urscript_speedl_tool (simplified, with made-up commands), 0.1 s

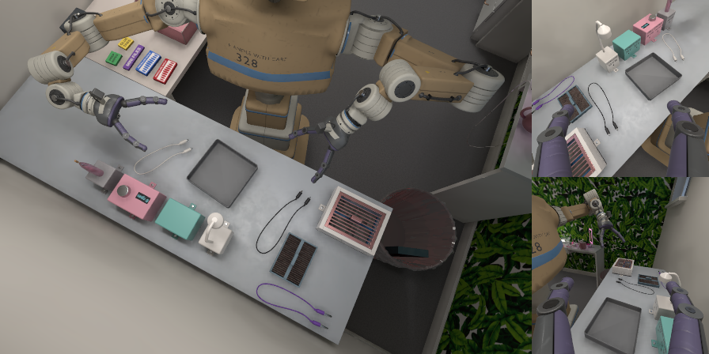R -302 736 346, 95 16 -27, -27 -3 -96, 126, tips 0 -74 146, 0 74 147. L 124 778 267, -60 73 -33, -39 9 92, 126, tips 0 75 146, 0 -74 147. Base. Camera 1087, 2 97 26, 100 -2 0

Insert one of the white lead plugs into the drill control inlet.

right: speedl(in_tool([-0.171, 0.047, 0.085, 0.15, 0.08, 0.10]), a=5)
right: rq_move(7)
right: set_thumb([0.000, 0.060, 0.000])
right: set_index([0.000, -0.060, 0.000])
left: speedl(in_tool([-0.002, 0.002, -0.003, 0.00, 0.00, 0.00]), a=5)
left: rq_move(0)
left: set_thumb([0.000, 0.000, 0.000])
left: set_index([0.000, 0.000, 0.000])
set_base([0.000, 0.000, 0.00])
